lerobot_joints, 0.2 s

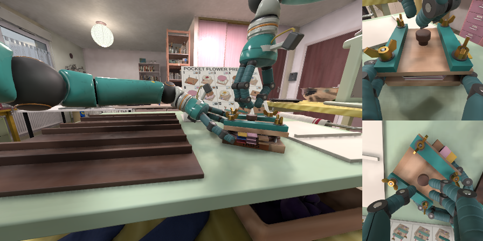R joints 120 64 -75 102 102 -93 -48, 515 -146 900, 0 0 -100, -39 92 0, 20, tips 0 -19 145, 12 18 146, -12 18 147. L joints 93 36 -59 70 -49 63 -171, 527 -104 823, -31 -85 -43, -93 37 -6, 117, tips 0 68 146, 12 -66 146, -12 -65 148. Torso joints 352. Base. Camera 183 9 925, 97 9 -23, 9 -100 0
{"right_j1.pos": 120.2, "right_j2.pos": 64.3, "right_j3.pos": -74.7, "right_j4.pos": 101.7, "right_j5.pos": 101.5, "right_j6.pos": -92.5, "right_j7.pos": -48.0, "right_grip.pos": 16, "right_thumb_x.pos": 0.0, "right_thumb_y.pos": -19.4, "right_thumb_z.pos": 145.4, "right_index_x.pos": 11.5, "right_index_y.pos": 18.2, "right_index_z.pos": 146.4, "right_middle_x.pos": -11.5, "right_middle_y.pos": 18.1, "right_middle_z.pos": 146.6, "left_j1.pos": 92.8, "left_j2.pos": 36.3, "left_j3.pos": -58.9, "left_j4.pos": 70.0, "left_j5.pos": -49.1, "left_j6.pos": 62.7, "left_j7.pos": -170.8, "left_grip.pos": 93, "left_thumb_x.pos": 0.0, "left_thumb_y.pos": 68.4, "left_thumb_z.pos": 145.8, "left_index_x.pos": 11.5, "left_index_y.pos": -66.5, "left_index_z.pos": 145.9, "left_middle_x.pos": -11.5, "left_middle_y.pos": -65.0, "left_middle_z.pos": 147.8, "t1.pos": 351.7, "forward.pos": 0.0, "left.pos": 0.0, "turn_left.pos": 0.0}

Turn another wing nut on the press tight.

{"right_j1.pos": 120.0, "right_j2.pos": 61.4, "right_j3.pos": -74.3, "right_j4.pos": 97.4, "right_j5.pos": 100.6, "right_j6.pos": -93.2, "right_j7.pos": -76.6, "right_grip.pos": 16, "right_thumb_x.pos": 0.0, "right_thumb_y.pos": -20.0, "right_thumb_z.pos": 145.4, "right_index_x.pos": 11.5, "right_index_y.pos": 18.1, "right_index_z.pos": 146.4, "right_middle_x.pos": -11.5, "right_middle_y.pos": 18.2, "right_middle_z.pos": 146.6, "left_j1.pos": 92.4, "left_j2.pos": 36.3, "left_j3.pos": -58.9, "left_j4.pos": 70.0, "left_j5.pos": -49.5, "left_j6.pos": 62.2, "left_j7.pos": -171.4, "left_grip.pos": 81, "left_thumb_x.pos": 0.0, "left_thumb_y.pos": 36.6, "left_thumb_z.pos": 149.1, "left_index_x.pos": 11.5, "left_index_y.pos": -53.8, "left_index_z.pos": 148.7, "left_middle_x.pos": -11.5, "left_middle_y.pos": -30.3, "left_middle_z.pos": 150.7, "t1.pos": 352.2, "forward.pos": 0.0, "left.pos": -0.1, "turn_left.pos": 0.0}
